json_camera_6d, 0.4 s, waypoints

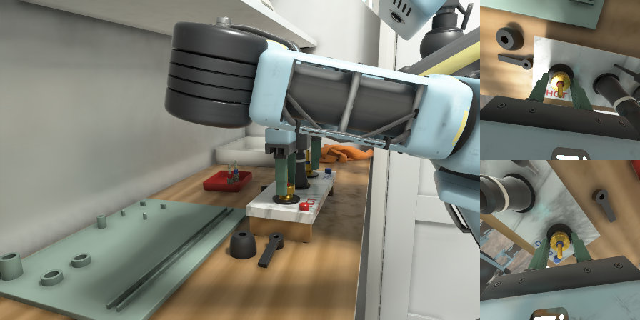R 172 8 850, 4 98 21, -61 -14 78, 42. L 92 51 668, 2 98 21, 42 -19 88, 42. Base. Camera 287, -3 -98 -21
{"right": {"position": [0.172, 0.008, 0.850], "rotation": [-0.788, 0.161, -0.594, -0.614, -0.143, 0.776], "gripper": 0.042}, "left": {"position": [0.092, 0.051, 0.668], "rotation": [-0.905, -0.071, 0.419, 0.425, -0.194, 0.884], "gripper": 0.042}, "base": [0.000, 0.000, 0.000]}

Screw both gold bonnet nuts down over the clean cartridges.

{"right": {"position": [0.172, 0.009, 0.850], "rotation": [-0.571, 0.197, -0.797, -0.820, -0.091, 0.566], "gripper": 0.026}, "left": {"position": [0.092, 0.051, 0.668], "rotation": [-0.990, -0.008, 0.139, 0.137, -0.214, 0.967], "gripper": 0.026}, "base": [0.000, 0.000, 0.000]}
